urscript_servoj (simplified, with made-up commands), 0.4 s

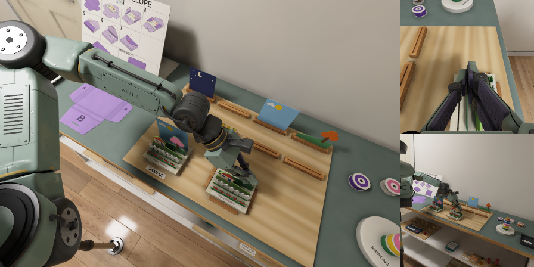R joints -59 112 86 130 -121 -31 -164, 617 -234 99, 15 -73 -66, -98 -20 0, 2. Torso joints 617. Base. Camera 382 -220 583, 44 31 -84, 64 -76 6
servoj([-1.0304, 1.9468, 1.5055, 2.2744, -2.1086, -0.5488, -2.8675])
rq_move(252)
set_torso([0.617])
set_base([0.000, 0.000, 0.0000])

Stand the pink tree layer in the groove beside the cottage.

servoj([-1.0396, 1.9367, 1.5091, 2.2837, -2.1007, -0.5359, -2.8622])
rq_move(255)
